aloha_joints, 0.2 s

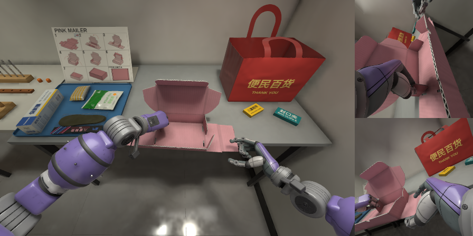R joints 9 67 -26 114 64 17 52, 418 -201 812, 32 86 -39, 95 -29 15, 39, tips 15 10 124, 15 84 125, 6 44 74, -10 40 66. L joints 53 35 -42 110 28 -45 -27, 550 76 801, 60 9 -79, -35 92 -16, 0, tips 10 -41 123, 17 -51 126, 7 -45 62, -11 -43 56. Torso joints 388. Base. Head 0 49. Camera 176 0 1265, 66 0 -75, 0 -100 0
[0.917, 0.614, -0.741, 1.920, 0.481, -0.784, -0.476, 0.00, 0.010, -0.041, 0.123, 0.017, -0.051, 0.126, 0.007, -0.045, 0.062, -0.011, -0.043, 0.056, 0.163, 1.174, -0.459, 1.991, 1.125, 0.296, 0.906, 0.41, 0.015, 0.010, 0.124, 0.015, 0.084, 0.125, 0.006, 0.044, 0.074, -0.010, 0.040, 0.066, 0.388, 0.000, 0.000, 0.000, -0.001, 0.849]

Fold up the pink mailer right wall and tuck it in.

[0.920, 0.609, -0.753, 1.891, 0.491, -0.782, -0.486, 0.00, 0.020, -0.074, 0.106, 0.025, -0.016, 0.105, 0.007, -0.045, 0.062, -0.011, -0.043, 0.056, 0.166, 1.070, -0.586, 1.880, 0.998, 0.535, 0.996, 0.41, 0.015, 0.009, 0.124, 0.015, 0.084, 0.125, 0.006, 0.044, 0.075, -0.010, 0.040, 0.065, 0.387, 0.000, 0.000, 0.000, -0.002, 0.849]
